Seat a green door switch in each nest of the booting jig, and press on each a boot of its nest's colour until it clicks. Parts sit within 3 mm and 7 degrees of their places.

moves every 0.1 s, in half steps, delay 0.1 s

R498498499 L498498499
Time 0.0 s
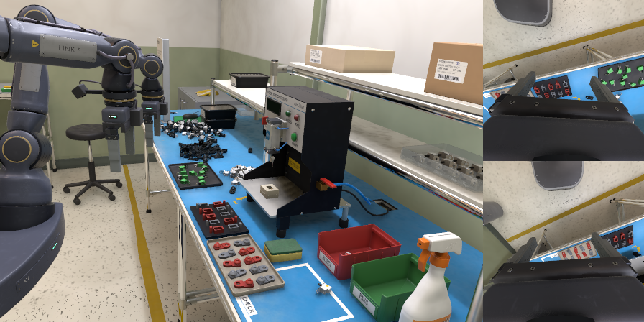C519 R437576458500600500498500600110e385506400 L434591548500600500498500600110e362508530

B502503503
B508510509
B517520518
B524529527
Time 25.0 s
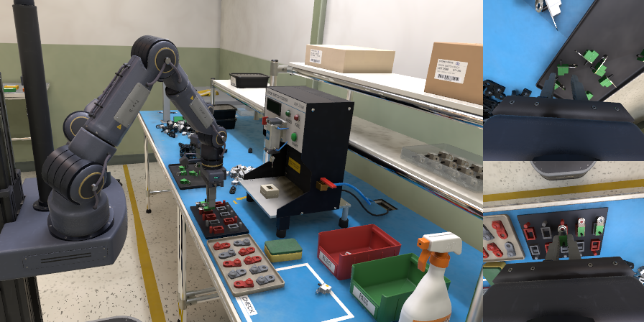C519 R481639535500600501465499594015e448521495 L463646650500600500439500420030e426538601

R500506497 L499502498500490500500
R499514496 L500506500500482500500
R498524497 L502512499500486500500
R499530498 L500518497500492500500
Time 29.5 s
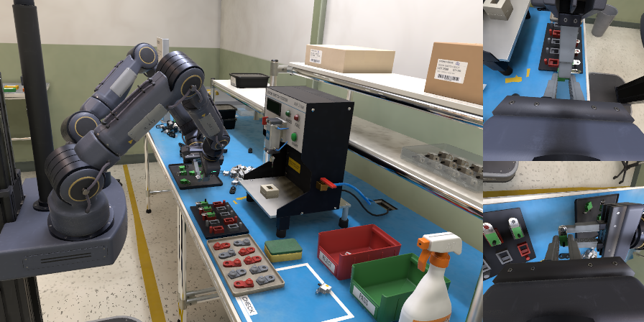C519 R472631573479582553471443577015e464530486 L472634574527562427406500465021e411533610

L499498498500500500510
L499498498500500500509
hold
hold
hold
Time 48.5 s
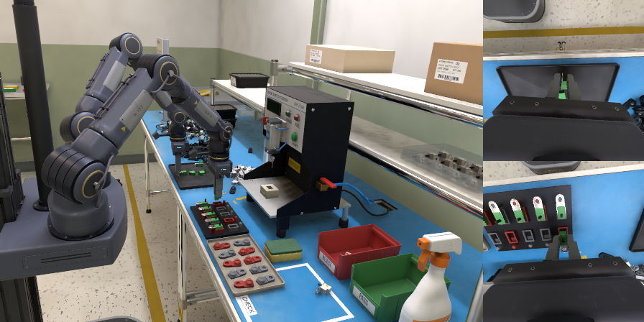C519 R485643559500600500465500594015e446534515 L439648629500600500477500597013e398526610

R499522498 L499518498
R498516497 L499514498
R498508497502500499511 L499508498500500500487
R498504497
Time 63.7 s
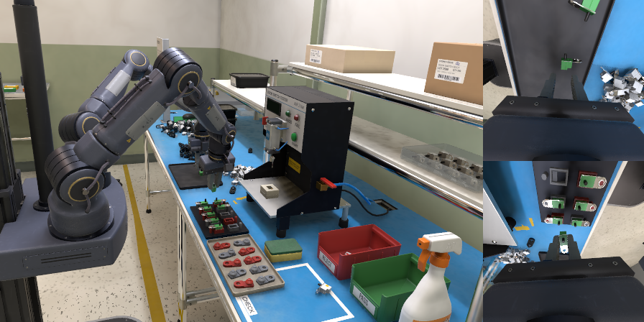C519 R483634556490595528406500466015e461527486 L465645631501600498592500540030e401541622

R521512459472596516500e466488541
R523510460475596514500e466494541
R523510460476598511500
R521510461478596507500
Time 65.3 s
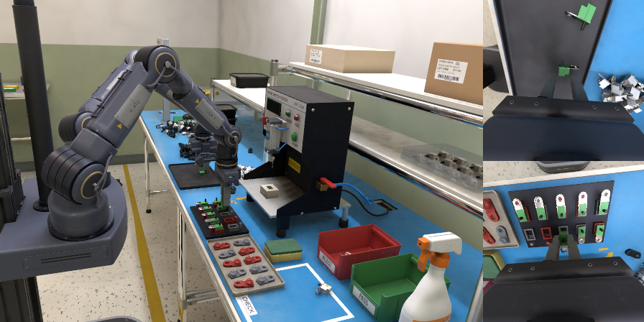C519 R493640539500600500465500594015e446527506 L465646632500600500591500541030e402541622

R499530498 L500518497
R499528498 L499520498
R500522497 L499518498
R499514496 L499514498
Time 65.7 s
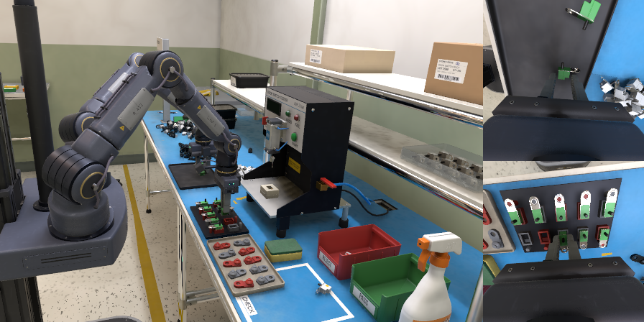C519 R493647539500600500465500594015e449530508 L465651632500600500591500541030e404544623

R499508498500500500511 L499508498501500502470
hold
hold
hold
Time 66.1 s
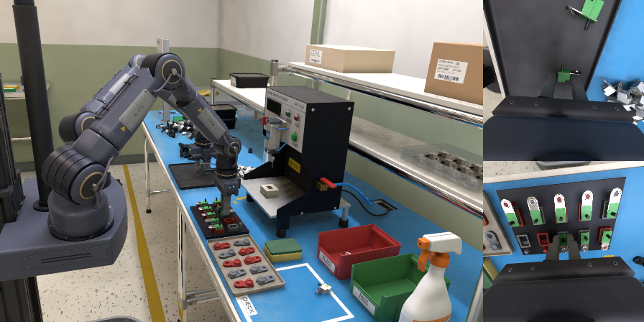C519 R493648539500600500465500594015e449531508 L465653632499600500591501542030e405545623

hold
hold
R499496498 L499496498
R498482497 L499484498
R499460498500498500500 L499470496499498498500
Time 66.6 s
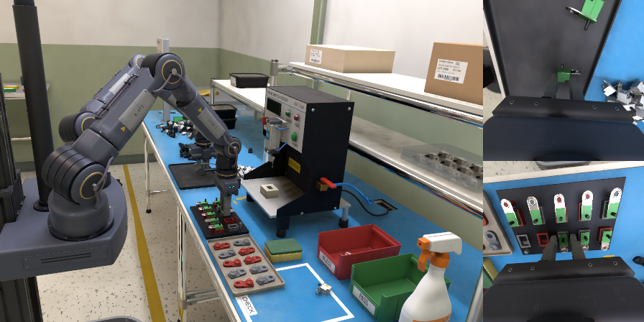C519 R493648539500600500465500594026e449531508 L465652632499600500591501541021e405545623

R497430502503486500500 L500458490498488497500
R493414508507470502500 L501458482493474498500
R487424515511444502500 L505468464486452498500
R481450525516424501500e509478456 L506482448479430499500
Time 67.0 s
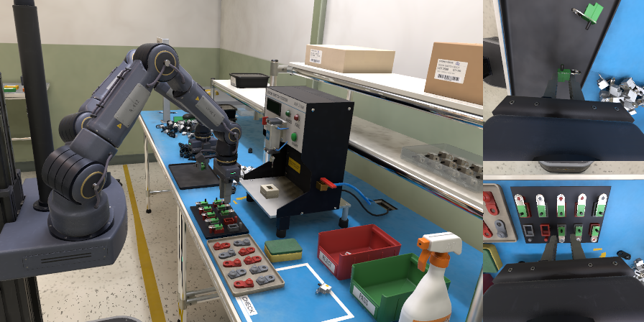C519 R492634540499600502454498589026e446524502 L465645630501600497586500551021e402540621

R477474530519410498500e521490461 L507488440473414501500e494494499
R477492530520406497500e532502463 L507490437470410503500
R479498531522402493500 L508490434466406508500
R477498530524404489500 L508488434464408515500
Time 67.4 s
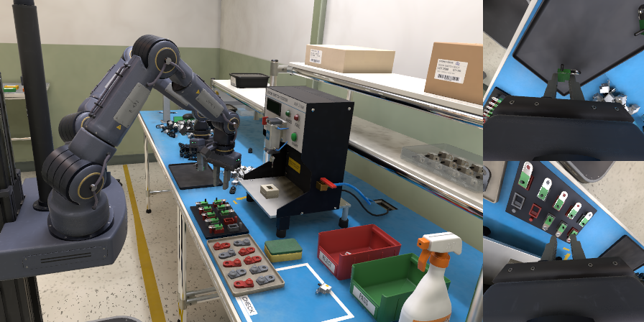C519 R488627548494599515406489534026e452521490 L467642616508597478534518593021e400537619

R476498531528402487500 L508488434462408519500
R477498533528404484500 L508488434460410523500
R477496533529406478500 L508488434459412529500
R476496531530408477500 L506488438459416531500
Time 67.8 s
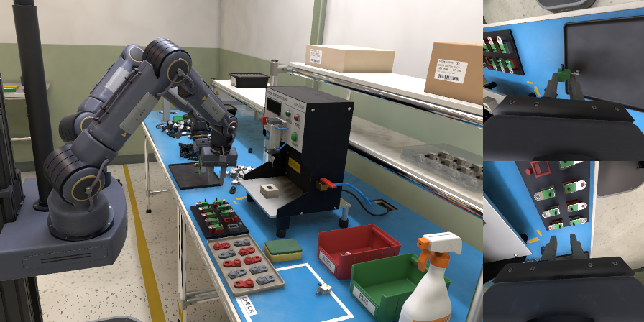C519 R483627554490596527405499468026e458524484 L468640604514591461471542586021e400536618

R477496530531410474500 L506486435457420536500
R477498530533410470500 L507486437455422540500
R476498531533412467500 L507486437454426542500
R477496530533416465500 L506486438452428546500
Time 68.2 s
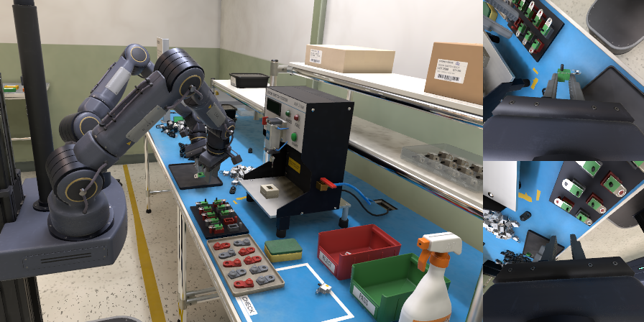C519 R478627562485590540450528418026e466529477 L470637590520580443418545535021e402535617

R479496529533422465500 L505488441454434548500
R481496525532430466500 L506488445457442546500
R486496518523450475500 L503490458467458535500
R490498510513470485500e512516496 L501492474479476521500e503510508
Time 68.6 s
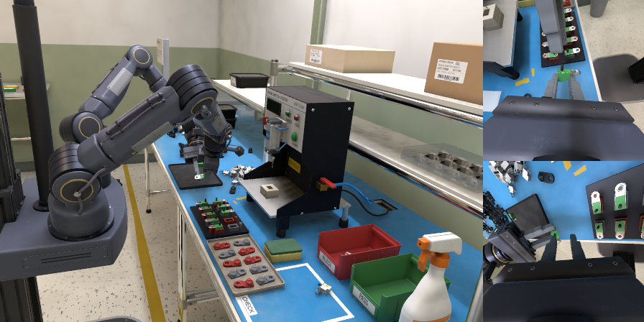C519 R474626568481584551514554417026e474537471 L471635577526566430404513477021e405536617

R494498505507486492500 L500496487488488511500
R497498500
hold
hold
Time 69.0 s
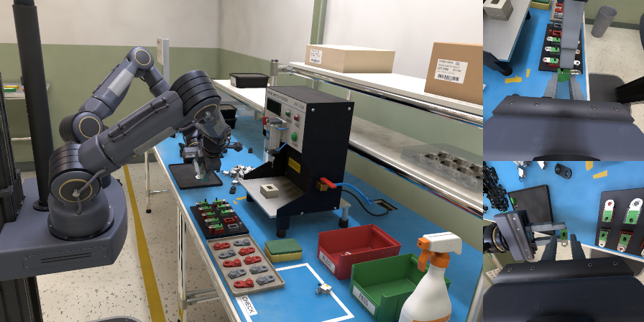C519 R473626570480582554529557423026e475539471 L472634574527562426406500465021e405537617

hold
R498502501
R498506504498498501500
R496514508
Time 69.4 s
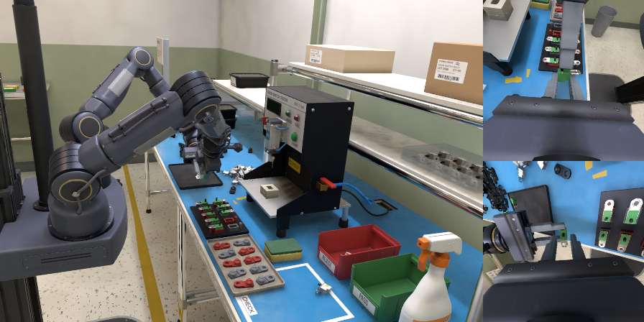C519 R473627570480582553529557423026e476539471 L472634574527562426406500465021e405537617

R496518511
R494518509
R495512506500500500474
L498498497
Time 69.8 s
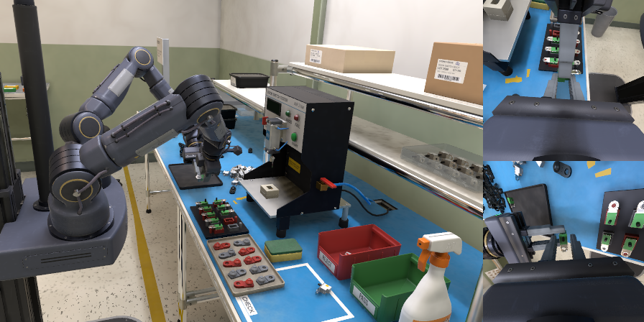C519 R472631573479582553529557423026e477542475 L472634574527562427406500465021e405537617

hold
hold
hold
hold
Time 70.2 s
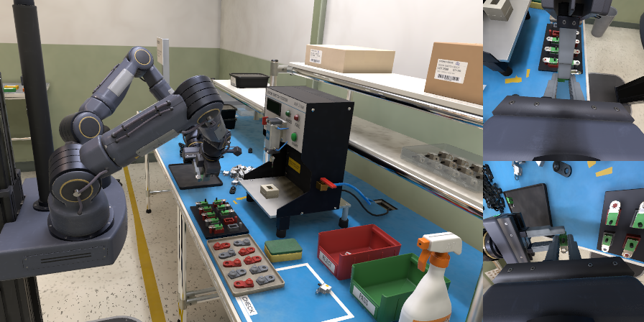C519 R472631573479582553529557423015e477542475 L472634574527562427406500465021e405537617

L499498498500500500510
L499498498500500500509
hold
hold
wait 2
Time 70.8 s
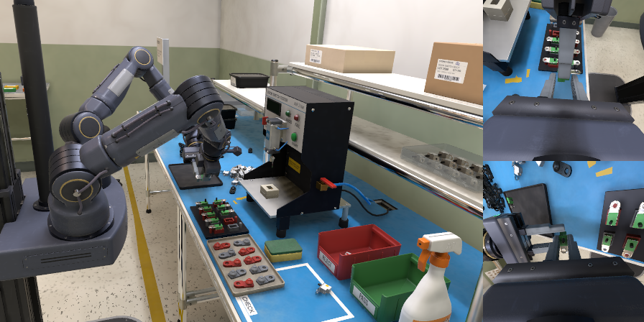C519 R472631573479582553529557423015e477542475 L472634574527562426406500465030e405537617

L499498498
L496492508
R499500496500504503500 L491486522503500500500
R504500489493516508500 L485484547508500501500
R510500480485532517500 L482484572517502502500
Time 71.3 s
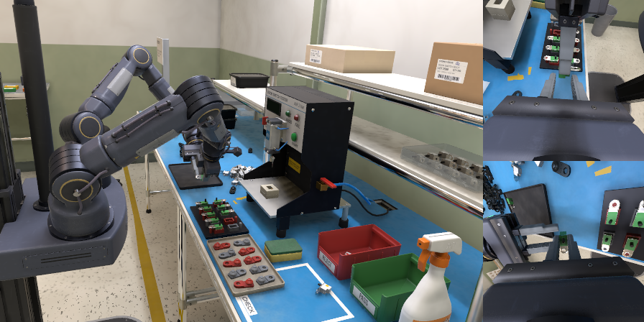C519 R472631572479582553526557422015e477542475 L471632577527563427406500465030e404536617

R514498469477552525500 L481496597526504505500
R521500459470570533500 L482510615534506509497
R525502453467582535500 L481516627540508510500
R525502451465586534500 L481516630543510510500
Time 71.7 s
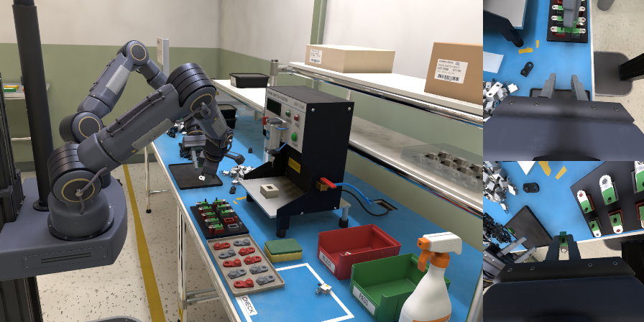C519 R477631565483587545478541412015e472536476 L467632600522578442405503469030e401532615

R525504451464590532500 L481518633543510510500
R525508451467590530500 L482520632543510510500
R528510451469592526500 L481524633542510513500
R527510449470594523500e462478536 L479530631542510513500
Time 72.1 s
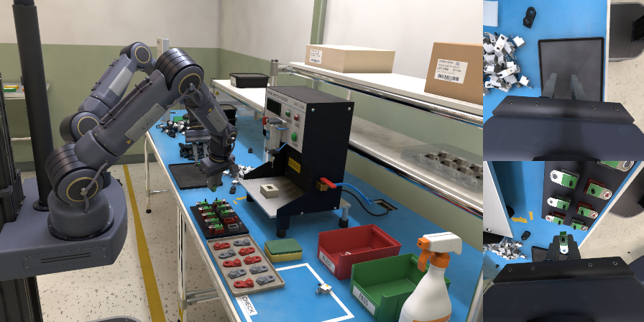C519 R482633555487594533419509442015e465528480 L463637630512594468403505478027e404533614

R526508452472594519500 L482534625540508513500
R524510452474594515500 L485534612537508512500
R527512449474596512500 L487528585528508511500
R527510449474596509500 L491518554519504505500
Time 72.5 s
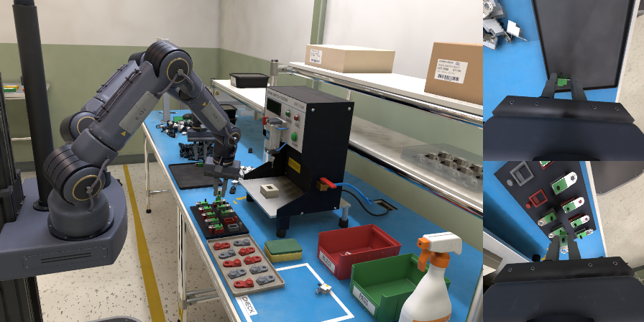C519 R489636543493598518403490521015e455524490 L460645658501600496401500485027e413541616

R525508451478596507500 L497508525510502503500
R525510451478596504500
R522510456481586502500
R521506464486574498500
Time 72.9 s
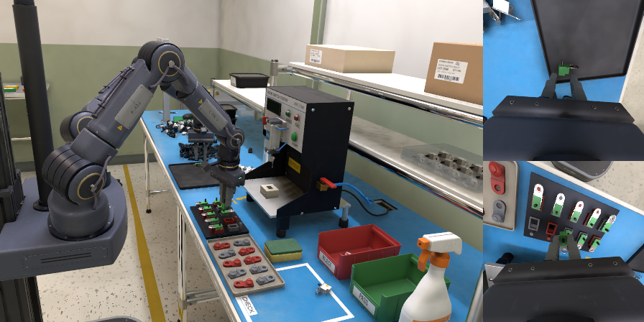C519 R494638534497600506435494576015e451524496 L460646661500600500401500486027e414542616

R515504473490552497500
R506502485495528496500
R501500492497512500500
hold
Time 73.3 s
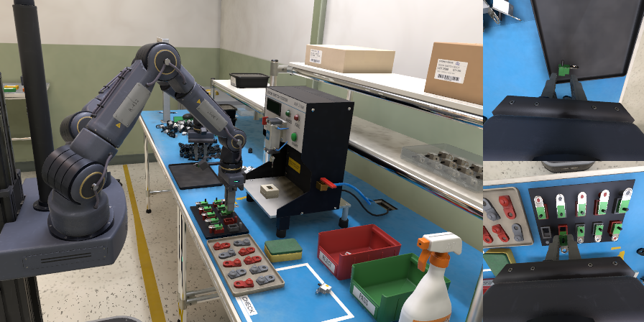C519 R497639529500600500465500594015e448525502 L460646661500600500401500486027e414542616

R500500497500500500500
R499500498
hold
hold
hold
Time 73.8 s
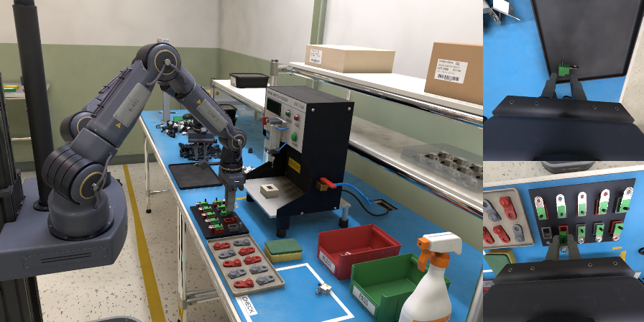C519 R497639529500600500465500594015e448525502 L460646661500600500401500486027e414542616

L498498497
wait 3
R499506498 L499500498502498499500
R499514498 L499504498502496499500
R498524497e507514515 L499510498
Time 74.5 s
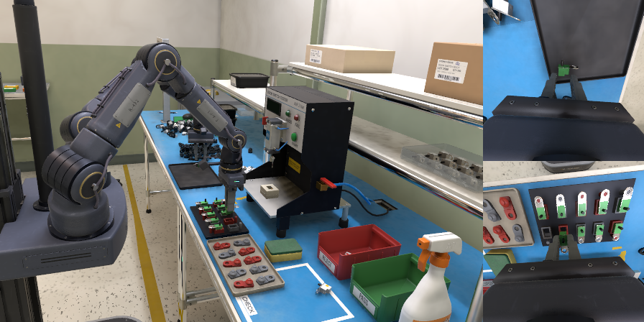C519 R497640529500600500465500594015e448525502 L459646661500600500401500486027e414542616

R498530497 L499516498
R499528498 L499520498
R500522497 L499520498
R499516496 L499514498e500514510
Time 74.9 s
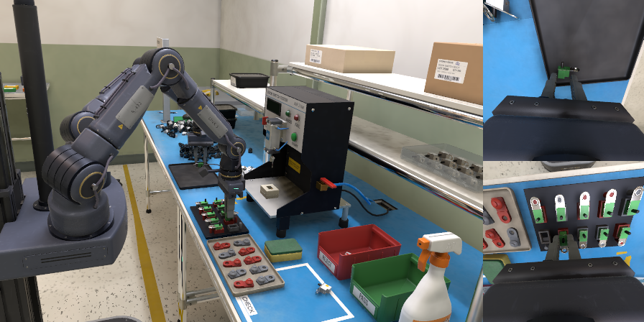C519 R497645529500600500465500594015e450528505 L459650661500600500401500485027e415544617

R499508498500500500511 L499506498500500500473
R499504498
hold
hold
